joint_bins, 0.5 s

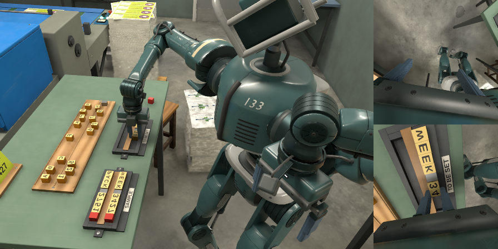R joints 87 93 -111 133 -107 73 -14, 276 -364 912, 1 -1 -100, -84 55 -1, 23. L joints 17 119 22 138 -42 92 -129, 223 273 1192, 0 0 -100, 0 -100 0, 110. Torso joints 445. Base. Camera 548 459 1639, -41 -67 -62, -87 50 4

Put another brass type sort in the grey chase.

128 128 128 128 128 128 128 79 128 128 128 128 128 128 128 255 128 128 128 128
